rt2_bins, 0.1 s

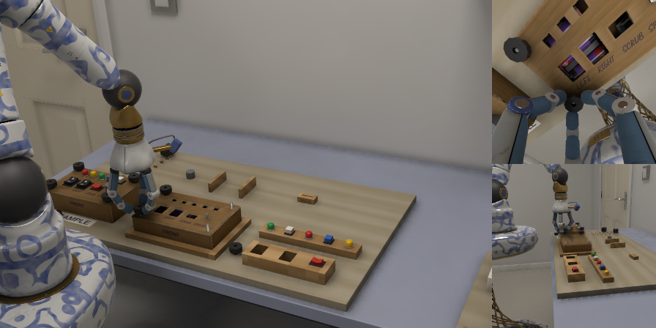R 356 -3 88, 0 1 -100, -95 -31 0, 24, tips 0 -20 146, 16 10 146, -20 9 146. Base. Camera -592 -832 766, 77 46 -44, 48 -87 -7

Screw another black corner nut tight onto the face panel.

0 129 128 128 128 127 172 194 128 128 128 129 129 128 129 129 128 128 128 128
